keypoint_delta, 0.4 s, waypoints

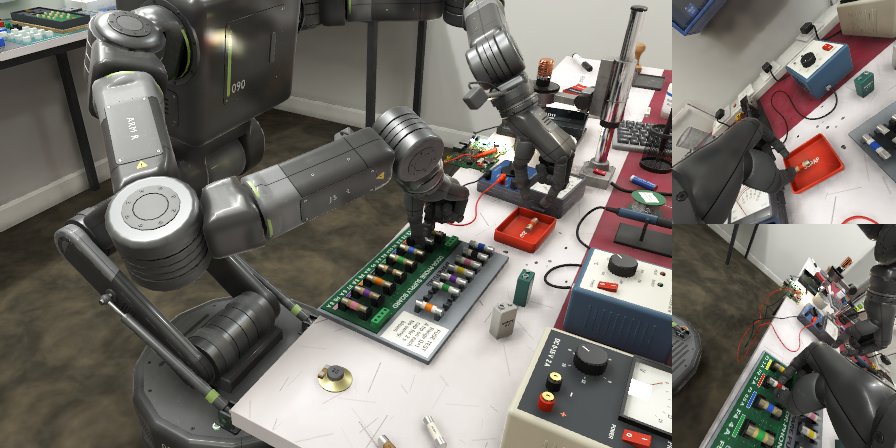R 131 485 746, 1 100 0, 57 0 82, 0, tips 15 36 124, 16 56 125, 7 44 66, -10 42 59, -21 41 53. L 315 453 811, 0 100 1, -80 0 60, 6, tips 15 -32 125, 16 -62 126, 7 -43 74, -10 -40 66, -22 -39 59. Base. Camera 516, 0 53 85, 100 1 0

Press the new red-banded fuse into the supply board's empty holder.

R499516500500499500500499500t503524490i504479490m500501497r499501498l500501499 L500500500t500500500i500500500m500500500r500500500l500500501 B500500500
